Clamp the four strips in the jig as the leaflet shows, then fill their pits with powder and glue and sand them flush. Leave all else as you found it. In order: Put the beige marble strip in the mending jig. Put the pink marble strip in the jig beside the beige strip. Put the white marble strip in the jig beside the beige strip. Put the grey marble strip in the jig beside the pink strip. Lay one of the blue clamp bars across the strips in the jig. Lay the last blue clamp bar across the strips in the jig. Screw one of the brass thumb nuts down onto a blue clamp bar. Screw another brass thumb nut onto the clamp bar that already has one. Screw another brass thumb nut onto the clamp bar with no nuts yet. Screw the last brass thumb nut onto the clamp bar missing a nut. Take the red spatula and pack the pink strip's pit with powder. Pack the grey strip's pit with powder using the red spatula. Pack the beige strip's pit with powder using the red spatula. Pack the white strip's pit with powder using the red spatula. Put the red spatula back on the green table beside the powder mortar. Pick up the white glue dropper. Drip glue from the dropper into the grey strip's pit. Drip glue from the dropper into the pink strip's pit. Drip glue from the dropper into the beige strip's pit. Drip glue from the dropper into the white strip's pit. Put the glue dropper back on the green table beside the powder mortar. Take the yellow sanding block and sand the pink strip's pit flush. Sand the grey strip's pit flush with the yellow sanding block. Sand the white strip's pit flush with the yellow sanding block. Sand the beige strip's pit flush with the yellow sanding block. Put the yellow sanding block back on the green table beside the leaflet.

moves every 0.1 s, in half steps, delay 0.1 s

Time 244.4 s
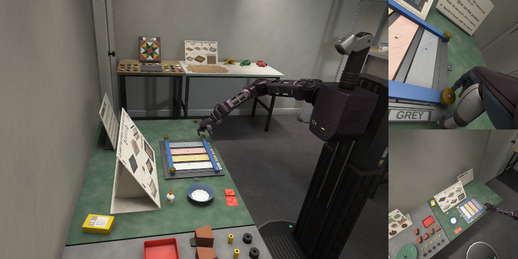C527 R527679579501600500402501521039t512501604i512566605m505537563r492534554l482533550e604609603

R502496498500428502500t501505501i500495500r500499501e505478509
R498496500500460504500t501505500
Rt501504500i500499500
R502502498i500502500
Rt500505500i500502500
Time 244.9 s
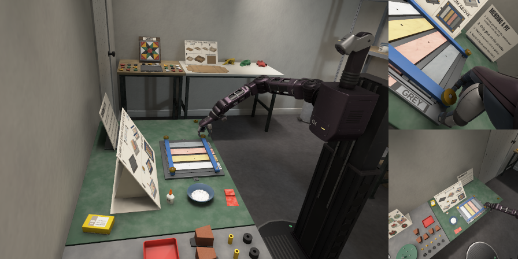C527 R527679578500600500402500481028t512510604i512564605m506537563r492533555l482533550e606605605

Rt500505500
Rt500505500
Rt500505500
Rt500504500
Rt500504500
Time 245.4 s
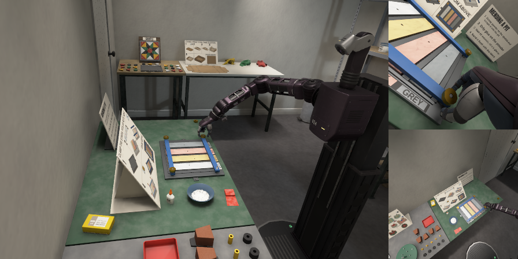C527 R527680578500600500402500481022t512517604i512565605m506537563r492533555l482533550e606605605

Rt500504500
hold
R500498496t500503500
Rt500503500
Rt500503500
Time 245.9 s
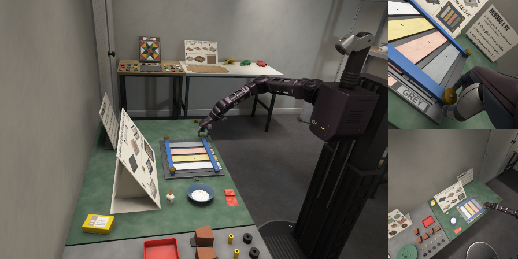C527 R527680578500600500402500481017t513521604i512565605m506537563r492533555l482533550e606605605

Rt500503500
Rt501506498i501492499m500500499
R502498498500502500500t502518494i503479495m500500497r500501498l500500498
R502500498498526498500t504530486i505468488r500500497
R502500498498558500500t504532483i505466485m500500497l501500498e504516498
R502498498500582500500t505533483i506466485m500500497r500500498l501500498
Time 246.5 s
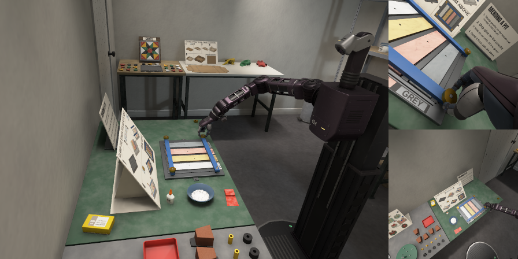C527 R527680578501600499401501487010t513526603i512561605m506537560r492534553l482533548e606606604

R502498500500594502500r500500498
R502498502500598502500m500500497r500500498l500500498
R504498502502600500500t513532483r500500498l500500498e458520457
R506498505502586498500t517533483m500500498r500500498
R501496492498474502500i504470486m500500498r500500498l500500498
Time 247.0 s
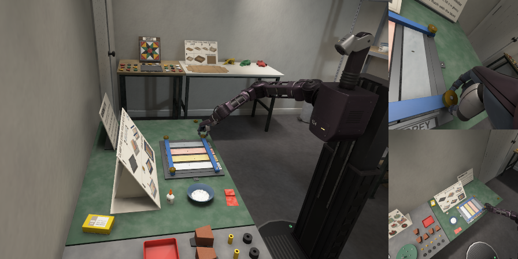C527 R527680578499600499421500562006t504529602i514557604m506537556r492534550l482533546e601612598

hold
Rt514532482i505473487m500500498r500501499l500501499
Rt505515492i505476487m500501498l500501499
Rr500501499
R493498469t506514492i505477487
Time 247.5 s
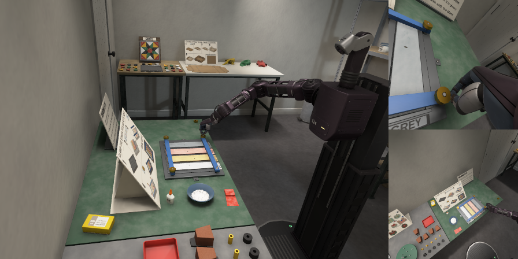C527 R528680581499600499416499554000t510546597i514548602m506537553r492534548l482534544e603611601

R486498458t505500500i503487495m500499502r500500501l500500501
R481496450t503479506i500505501m500497505r500499505l500499503
R483496450t501467507i499516502m500499508l500499506
R487496452496480502500t503464507i499516501m500500505
R498498464496444500500t512462507i499513501m500500503r500500502
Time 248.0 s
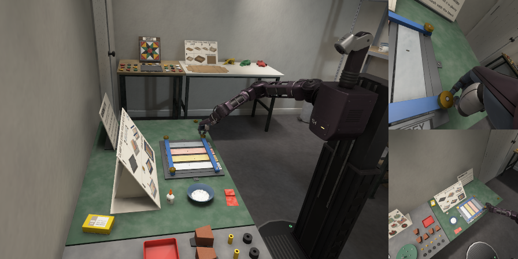C527 R525679579498600499416499555000t499541597i514555605m506536557r492534552l482533546e601612599

R500506480496414498500t520470504i500504500m500500503r500500502
R500506502498410500500t511489501
R502500504498416500500t503504501r500500502l501500501
R500496500498432502500t499505501i500495500e499480506
R498496498498460504500t498505500
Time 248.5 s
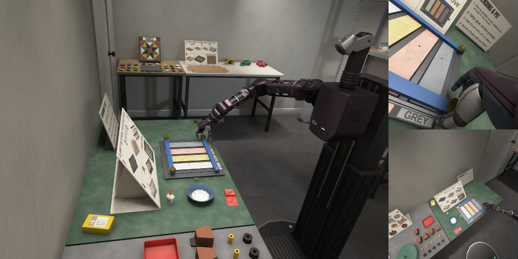C527 R525680574501600498400501496034t515505604i513566605m506536562r492533555l482533549e604609602

Rt499503500i500495500
R502500498t499504500i500495500
R502500498t500504500i500495500
Rt500505500i500495500
Rt500505500i500495500
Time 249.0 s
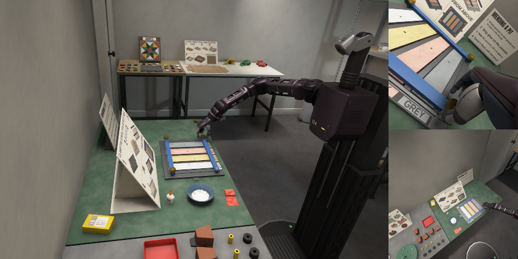C527 R525680574500600497402500478023t513512605i513559605m506536562r492533555l483533550e604607603

Rt500505500i500495500
Rt500505500i500495500
Rt499506500i500495500
R502500498502522498500t499500500i500495500
R502500498504552498500i501495500
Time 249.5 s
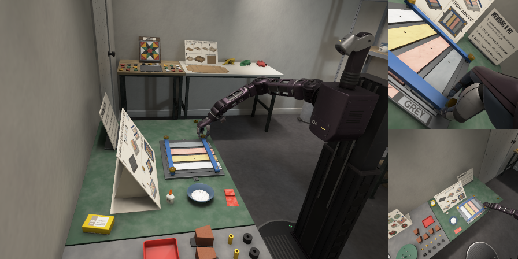C527 R525680574500600497402500479014t513518605i513551605m506536562r492533555l483533550e604607603

R500500496504572500500i501495500
R500498498502586502500i501495500
R500498498502594502500i500495500
R500498498502598502500t501513497i501490496m500500499r500500499l500500499
R502500498502596500500t502527492i504478488m500500498r500500498l500500498
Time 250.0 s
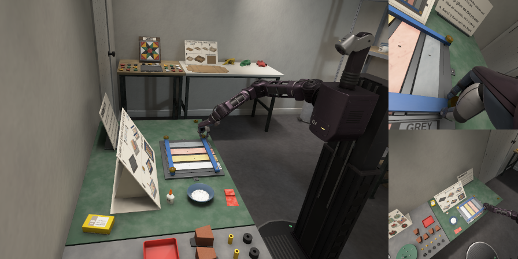C527 R525680574499600499412500547011t512517605i514545606m506536562r492533555l483533550e599613597

R504500500500588498500t504537485i507469479m500500497r500500497e455510449
R504500498500576498500t505533483i507472478m500500497l500500498e449482448
R504500496502572498500t506532484i506475481m500500497r500500498l500500498e440446441
R502498498502582498500t505497502i498510505m500500503r499500503l500500502e430432420
R497494508502584500500t504504500i498509506m500500502r499501501l500500501e437442413
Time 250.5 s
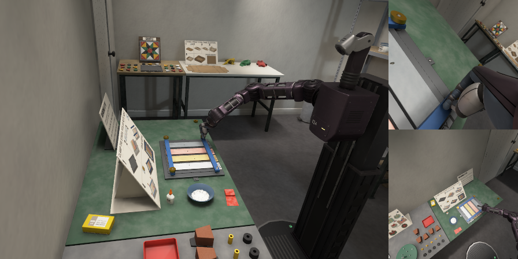C527 R525681573499600499459501591000t510540599i519520593m506537559r492533552l482533547e589610586

R497492508502556502500t506516492i501495496m500500499r500501499l500500499e464466442
R502494504502522500500t507522487i503488489
R504496504r500500498
Ri502494494m500500497r500500498l501500498
Rt507519488i501497498l500500499
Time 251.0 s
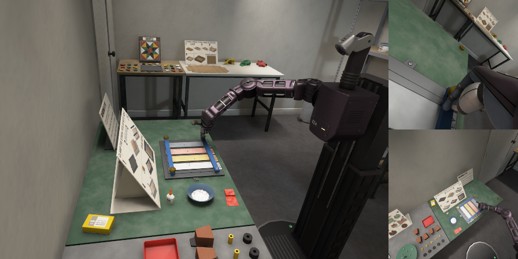C527 R525680573499600500498500600000t509540600i519518591m506536558r492534552l482533547e580602573

R505494515t506514491i499503502m500500499
R507492527t502498500i496521511m500500503r500500502l500500501e503484512
R509492531t499481504i495538514m500500505r500500502l501499502
R508492523t504477503i495539512m499500505l501499503
R507496511500474500500t505480502m499500504r500500502
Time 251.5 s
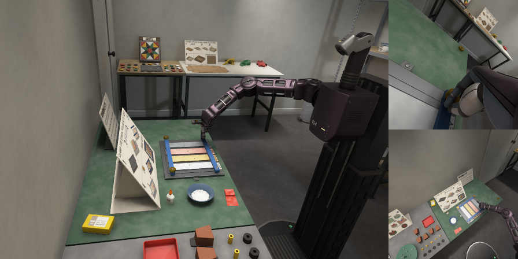C527 R525679576499600501498499600000t508529603i517530598m506536559r492534552l482533547e580600575

R506506505498436500500t504488501i497534505m500500502
R504510502500410498500t501496500i497531502r500500502l500500501
R504510502500400498500t500501500i497533502
R502510498498398498500i498520500r500500502e555504574
R503500494498398500500i500496501l500501501
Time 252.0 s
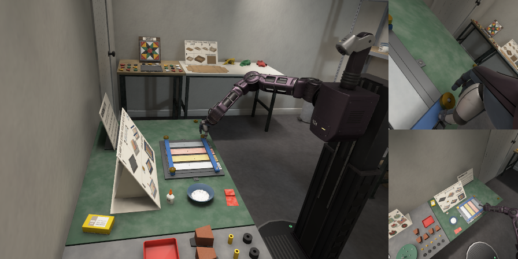C527 R526679578499600500441499581032t513512605i512577605m505536562r492534555l482532549e589597590

R505496494498398500500i501488501e556508562
R502496496500398502500i501489501
R502498498500406502500
R502498498498418500500i500498500e526498523
R503498494498428500500i500497500
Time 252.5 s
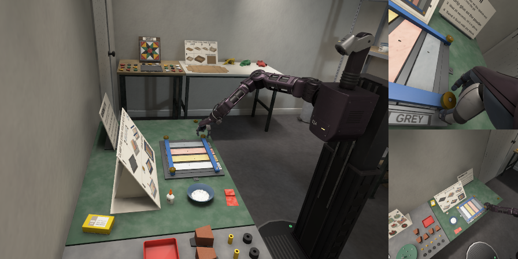C527 R526679578500600500401500517026t513513605i513567606m505536562r492534556l482533550e599597600

R500498496498450502500t500504500i500495500
R498496498500476504500i500494500
R500498498500494502500t500505500i500494500
R502502498t500505500i500494500
Rt500505500i500494500
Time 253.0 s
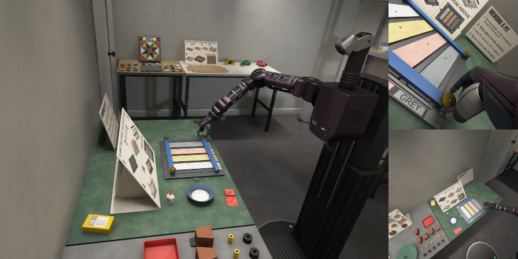C527 R526679578500600499402500481019t513516605i513560606m505536562r492534556l482533550e599596601

Rt499500500i500494500
Rt500503499i500496499
Rt501518495i502483494m500500498r500500498l500500499
Rt503532488i505472487m500500497l500500498
R504500498500508500500t504538482i507466481r500500497e506512505
R504500496500532500500t504537483m500500497l501500498e515524510
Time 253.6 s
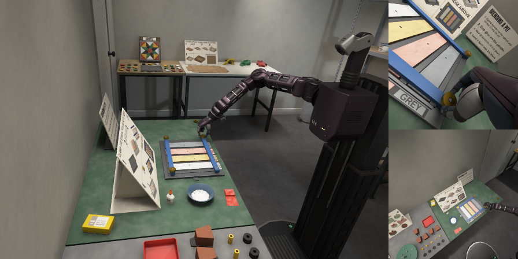C527 R526679578500600499402500481013t513520604i513555605m506536561r492534554l482533549e599596601

R502498496500556500500i507466481m500500497r500500498l501500498
R502498498500574500500r500500498
R502498498500588500500t508536483m500500497r500500498l500500498
R502498500502596500500
R502498500502600500500t515535483m500500497r499500498l500500498e460514458
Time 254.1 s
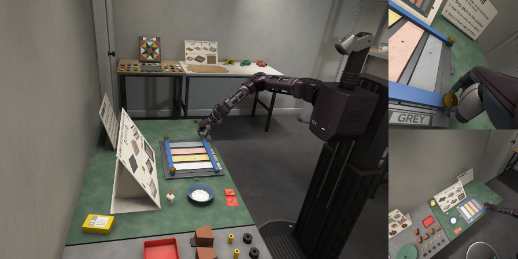C527 R525680577500600498407500538010t502523603i515554605m506537556r492534551l483533546e598603599

R506498503502588500500t520535484r499500498e458504455
R504496498500500500500t524535483i504469482m500501498r500500498l500500498
R506496499t529535484r500501498l500501498
Rt530536483i504472484
hold
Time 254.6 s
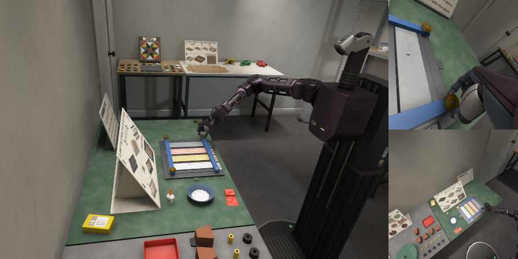C527 R525680577498600499420499560009t499523602i516551605m506537553r492534548l482534543e595603596

hold
Rt525537483i504470483r500501499l500501500
R508496503t514518496i501485494r500501500
R512494503t500499500i501500500r500499500l500499500
R512492503t500497500i500502500r500499500l500499500
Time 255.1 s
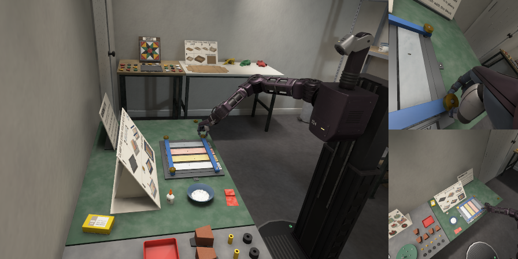C527 R525679577499600499420500560010t499523602i517553605m506538553r492535548l482535543e596603597

Rt500495500i499503500
Rt504487501i499510500m500499503r500500502l500500501
Rt508490501i497511499m500500505r500501504l500499503
Rt510495502i497511499m500500505r500500504
R500498498t508500501i497503500m500500505l501499505
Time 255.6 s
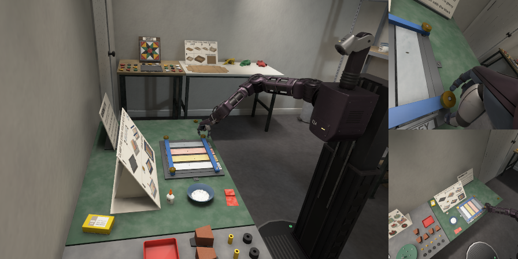C527 R526679578499600499420500560028t506511604i514567605m506537557r492534551l482533546e596602597

Rt505501501i498499500m500500504r500500502
Rt503501500i499497500m500500503r500500502
R502494498t502501500
R502478498m500500501r500500502l500500501
R502458498
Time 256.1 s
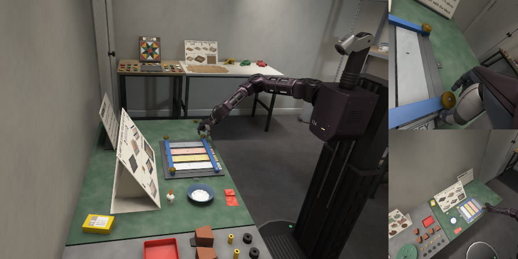C527 R526678578499600499420500560026t512513604i513566605m506537562r492534553l482533549e596602597

R502450498t501500500r500500502
R502454498
R502472498
hold
hold
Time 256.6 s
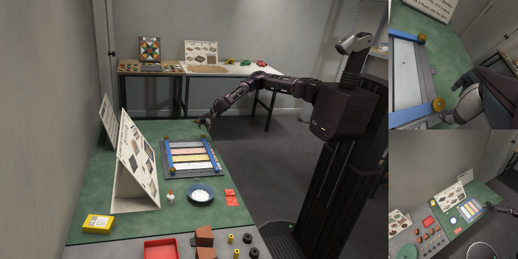C527 R526669578499600499420500560026t513513604i513566605m506537562r492534556l482533550e598598600

hold
B502496500
B507486500
B514472501
B519461501
B520459500
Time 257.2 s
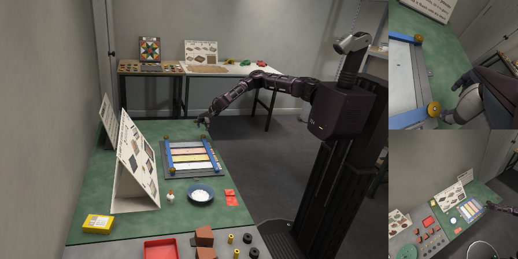C527 R522668583499600499420499560026t513513604i513566605m506537562r492534556l482533550e591598608

B518464500
B512477500
hold
hold
hold
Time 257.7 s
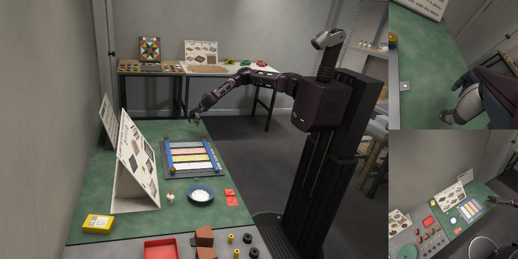C527 R512669596499600498420500560026t513513604i513566605m506537562r492534556l482533550e584598617

hold
hold
hold
hold
hold
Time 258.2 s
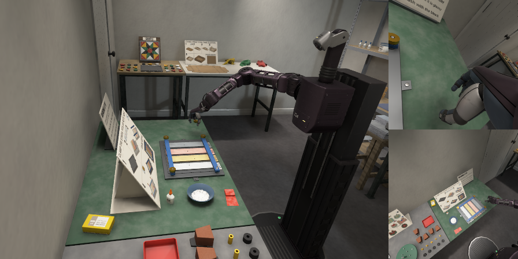C527 R512669595499600499420500560026t513513604i513566605m506537562r492534556l482533550e584598617

R504496517500504500500
R504496539500508500500t500498500i500501500
R507494565500512500500
R509492583502516500500
R512496598502520500500i500501500
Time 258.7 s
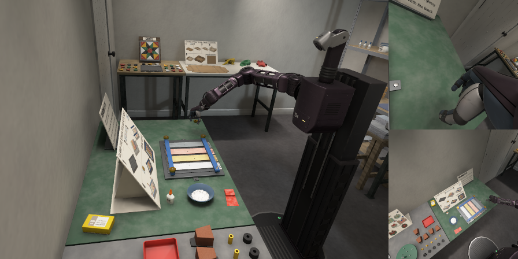C527 R513668605499600499424500565028t513512604i513567605m506537562r492534556l482533550e588598621

R511502602502520500500
R509512604500520500500
R509518602502520498500
R510522594502520498500e502504500
R509522583502518500500
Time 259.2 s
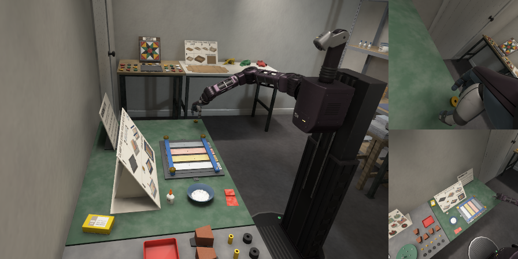C527 R515670629500600499435500576028t513511604i513567605m506537562r492534556l482533550e592599624

R507518565502514500500
R506512543502508500500
R502504518
R502500504
hold
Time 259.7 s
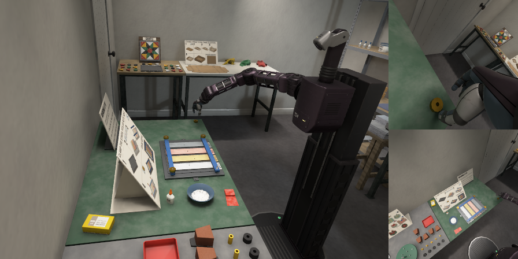C527 R517674644500600500443500582028t513511604i513567605m506537562r492534556l482533550e592600623

hold
R502518498500502500500
R502540498
R500554498
R500556498
R500544498
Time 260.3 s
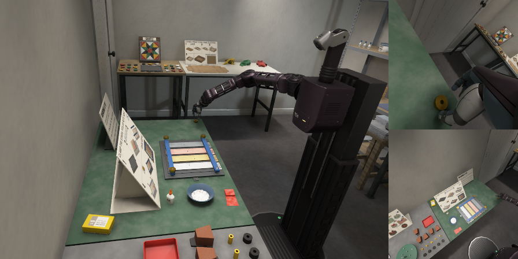C527 R517681644500600500444500583029t513511604i513567605m506537562r492534556l482533550e589604621

R502528498
R502512498
hold
hold
Rt500505500i500495500
hold
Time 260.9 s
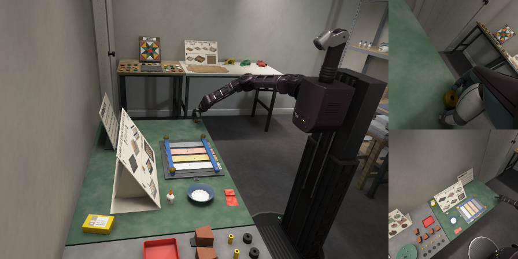C527 R516688644500600500444500583028t513511604i513567605m506537562r492534556l482533550e587608618

Rt500505500i500495500
Rt500504500i500496500
Rt500504500i500496500
Ri500496500
Rt500504500i500496500
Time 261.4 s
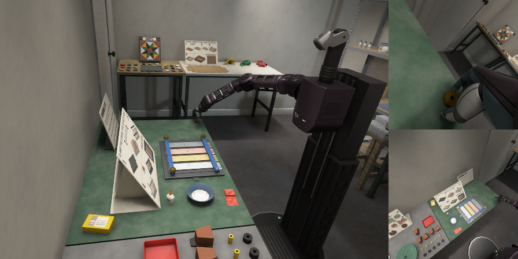C527 R516688644500600500444500583018t513518604i513560605m506537562r492534556l482533550e587608618

Rt500504500i500496500
Rt500501500i500501500
Rt500505499i501494499r500500499
Rt501512497i502487497m500500497r500500497l500500498
Rt501517495i502482494l501500498
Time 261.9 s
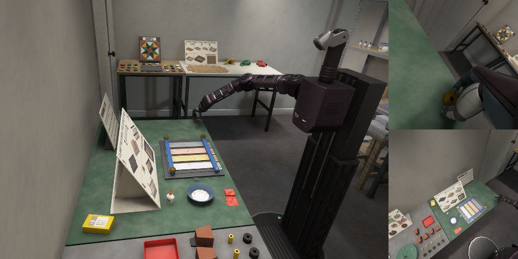C527 R516688644500600500444500583015t513520604i513559605m506537562r492534555l482533550e587608618

Ri502483495
Rt501518495i502483495m500500497r500500498l501500498
R502488498r500500498
R502470498m500500497r500500498l500500498
R502448498m500500497r500500498l500500498
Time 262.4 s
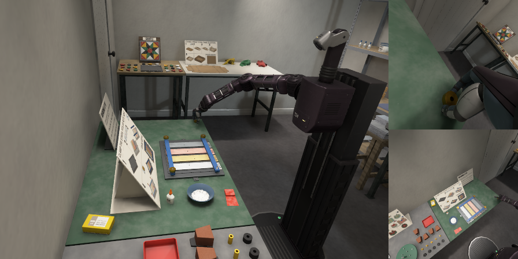C527 R516688644500600500444500583013t513521604i512557605m506537557r492534552l483533547e587608618

R502428498
R502426498i503482494m500500498r499500498l500500498e520464522
R502442498e511468513
R500462498m500501498r500501498l500501499e505480507
R500482498e504494502
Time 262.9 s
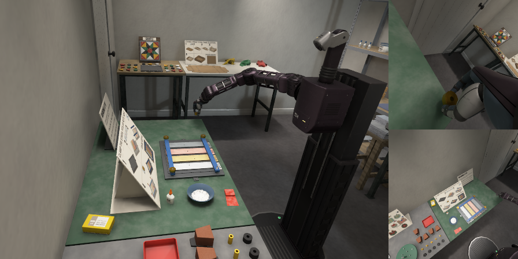C527 R516672644500600500444500583013t513521604i512557605m506537554r492534549l482533544e592599624

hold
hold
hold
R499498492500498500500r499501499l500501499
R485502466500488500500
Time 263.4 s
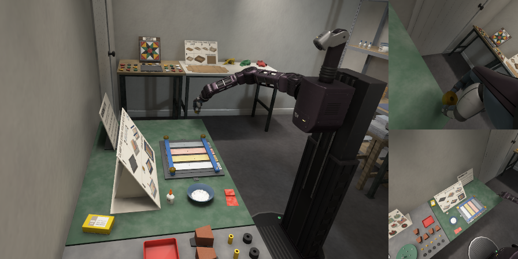C527 R516671644500600500444500583013t513521604i512557605m506538553r492535548l482534544e592599624

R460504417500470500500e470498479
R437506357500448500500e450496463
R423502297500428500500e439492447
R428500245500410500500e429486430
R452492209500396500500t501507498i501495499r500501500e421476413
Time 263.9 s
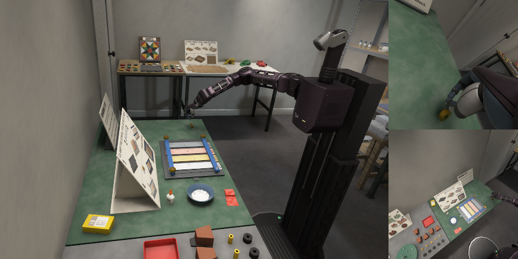C527 R501672604500600500411500545000t513534601i515543601m506538552r491536547l482535543e579598613

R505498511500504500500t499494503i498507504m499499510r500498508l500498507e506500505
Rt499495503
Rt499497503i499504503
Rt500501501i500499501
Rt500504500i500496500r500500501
